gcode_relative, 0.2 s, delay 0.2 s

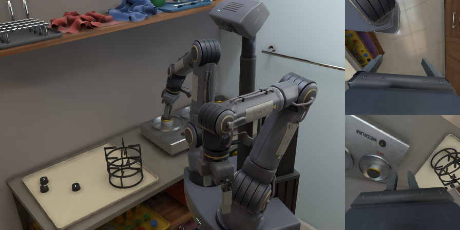R 114 -503 1028, 20 -18 -96, 65 76 -1, 27. L 218 307 1168, 0 0 -100, 0 100 0, 110. Base. Camera 531 1015 1781, -25 -86 -44, -95 30 -5

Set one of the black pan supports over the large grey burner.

T1 G91 G1 X38.9 Y27.6 Z-0.6 A0.3 B0.1 C7.1 S27.0
T2 G91 G1 X0.2 Y0.3 Z-0.1
